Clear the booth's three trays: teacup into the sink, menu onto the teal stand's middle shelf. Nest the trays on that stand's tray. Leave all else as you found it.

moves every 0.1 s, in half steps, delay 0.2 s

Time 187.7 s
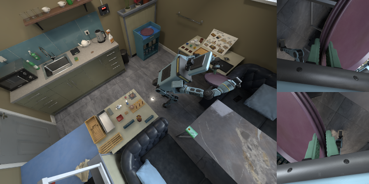C560 R747797424504597523479523405015e677769388 L763826501484562424487422439015e714813590

B475532518
B474533518
B472534519
B471535520
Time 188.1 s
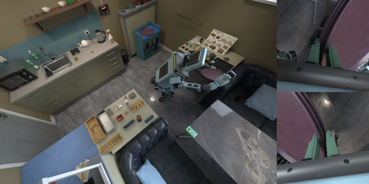C560 R743797450502597523484523404015e675769407 L754826528488562423491422438015e701813610

B471536520
B471536520
B471537521
B470538522
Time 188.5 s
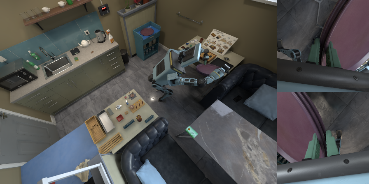C560 R737796473501597523489523403015e671769429 L744826551492562422494422438015e685813633

B469539522
B468539521
B468539522
B468539522
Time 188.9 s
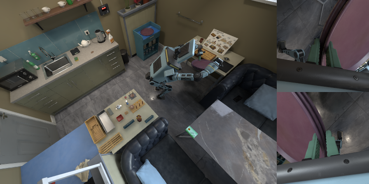C560 R727797503500597523497523403015e666769452 L729826582498562422498422438015e667813657

B468540523
B468540522
B468541523
B467541523
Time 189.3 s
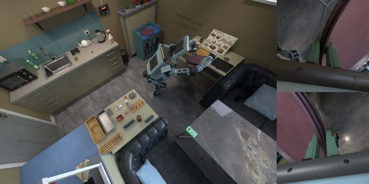C560 R718797528498597523502523403015e658769476 L714826607503562422502422438015e645813681

B467540522
B468539522
B468539522
B469539522
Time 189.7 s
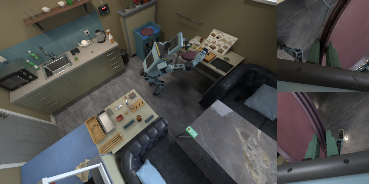C560 R705796556497597523509523403015e649769500 L696826634508562422506422438015e622813703

B469539522
B469539522
B470538521
B470537520
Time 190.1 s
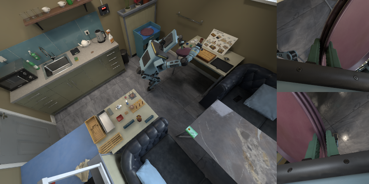C560 R689797585495597522516523404015e639769522 L674826663514562423511422439015e598813723

B471536520
B472535520
B473534519
B473534519
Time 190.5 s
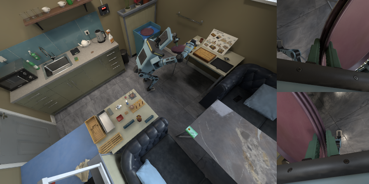C560 R674797608494597522522523405015e627769543 L654826685519562424515422439015e574813741

B474533518
B475531518
B476530517
B477529516
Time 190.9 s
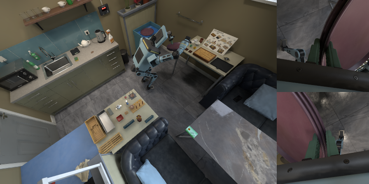C560 R659796629492597522528523407015e616769561 L635826704523562425518422440014e552813755

B478528515
B479526515
B480525514
B481523513
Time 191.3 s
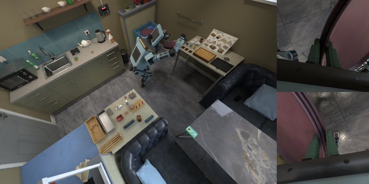C560 R645797645491597521532523408015e606769576 L618826719526562426521422441014e532813767

B483522512
B484520511
B486519510
B487517509
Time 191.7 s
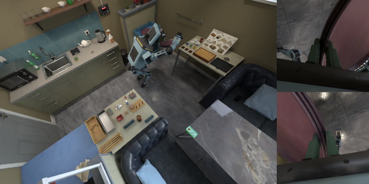C560 R635796657491597521535523409015e597769587 L605826730529562427523422442014e515813776

B488515509
B489513508
B491511506
B493510505
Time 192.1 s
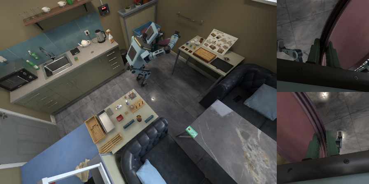C560 R625796667490597521538523410015e590769596 L593826739531562428525422443014e503813781

B494508504
B495506504
B496504503
B498503501
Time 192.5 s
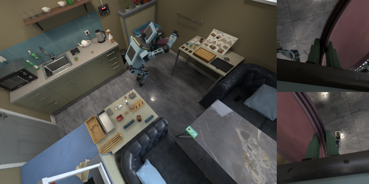C560 R621797672490597520539523411015e586769600 L587826743532562429526422443014e496813785

hold
hold
hold
hold
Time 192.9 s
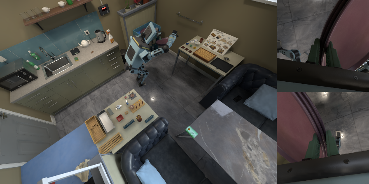C560 R619796673490597520540523411015e584769602 L585826744533562429526422443014e493813786

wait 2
R498500499500500500500 L498500499500500500500
hold
R498496499 B507502507
B521506520
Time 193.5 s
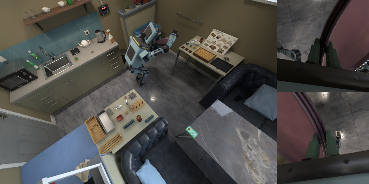C560 R619797673490597520540523411015e585769602 L586826744532563429526422443014e494813786

B535511535
B546516545
B551518550
L499494502 B551518550
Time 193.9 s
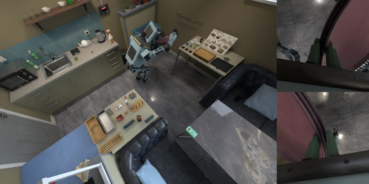C560 R624797686489597520545523413015e593769614 L586826756536563431529422444014e492813793

B544515544
B534511534
B519506519
B509503509
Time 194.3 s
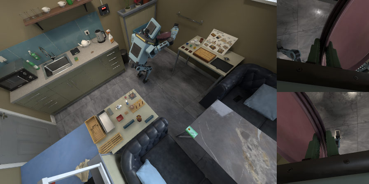C560 R632797723486597517555522420015e612769651 L585826787545563436536422448014e486813812

B512504513
B526508526
B541513540
B551517549
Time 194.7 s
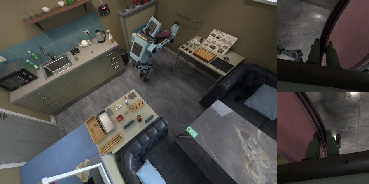C560 R633796739485597517561522424015e618769663 L583825800549563440539422450014e484813818

B553519552
B548517548
B539513538
B526508525
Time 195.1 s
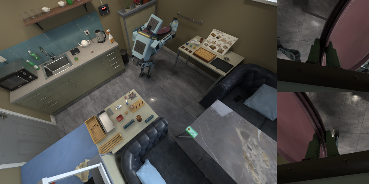C560 R635797778483597514570522432015e629769699 L576827832557563447546422457014e475813835

B512504512
B509503510
B519506520
B535512535
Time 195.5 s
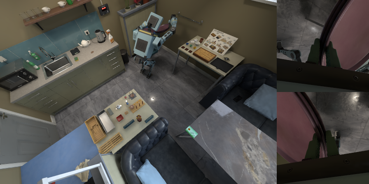C560 R632798802482598512576522439015e633769723 L570827850561563452549422461014e469813844

B548516547
B553518552
B551518550
B543515543
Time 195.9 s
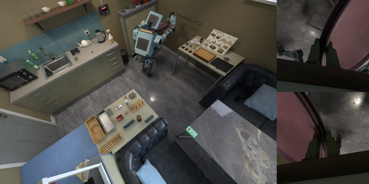C560 R627797826481597511581522446015e636769748 L560826868565563458553422465014e460813854

B531510531
B516505517
B505500508
B502495512
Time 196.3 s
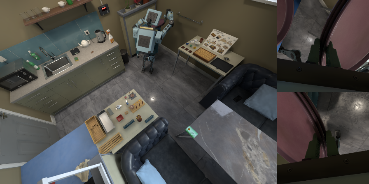C560 R616797862479598508588522457015e635769784 L544827895570563466557422473014e447813866

B505490525
B510485540
B515481552
B518478561
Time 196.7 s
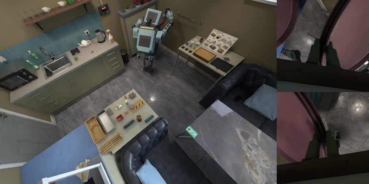C560 R613797866479598508590522461015e636769791 L540826896572563470558422475014e444813865

B519476568
B520475573
B521474575
B521474574
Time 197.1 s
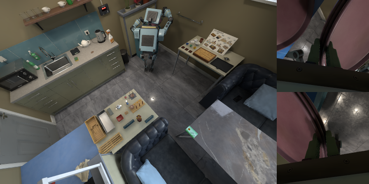C560 R600797886478597504595522478015e636769816 L523826902576563483561422486014e434813854

B521475571
B519477566
B516479559
B513483549
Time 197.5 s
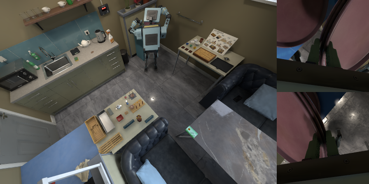C560 R579797907478597499598522500015e630769846 L500826905578563501563422500014e425813838

B510487537
B506491524
B503496511
hold
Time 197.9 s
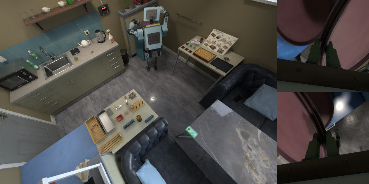C560 R563797918478597495596522514015e622769865 L485826904577563512562422509014e420813826

hold
hold
hold
R501500498500500500500 L501498498500500500500
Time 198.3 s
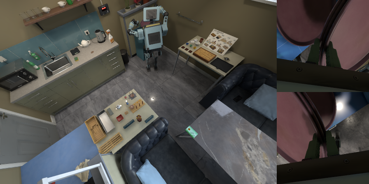C560 R560797919478598495596522516015e620769868 L483826904576563514562422511014e420813825

hold
L501498498
hold
hold
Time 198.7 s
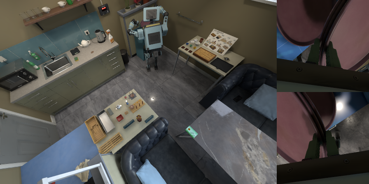C560 R560798919479598495596522516015e621769868 L483826904576563514562423511014e420813825

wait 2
R501506496501498509500 L506492500
R501522496500496517500 L508492501498498499500
R503550499498496523500 L506502502496498505500
R499576504497496527500 L501516504497498509500
R496592505494496528500e546568501 L500524506496496511500
